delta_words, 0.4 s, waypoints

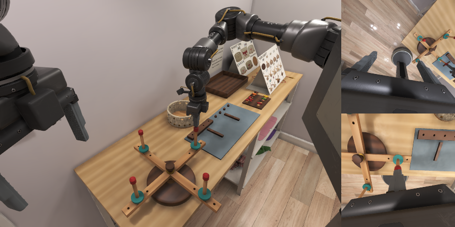R 85 511 637, 0 100 0, 46 0 89, 0. L -178 201 177, 0 100 0, 28 0 96, 110. Camera 1552, -3 58 82, 100 5 0

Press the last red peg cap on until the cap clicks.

R down 11 near 1 tipaway 0 L away 1 tipaway 0
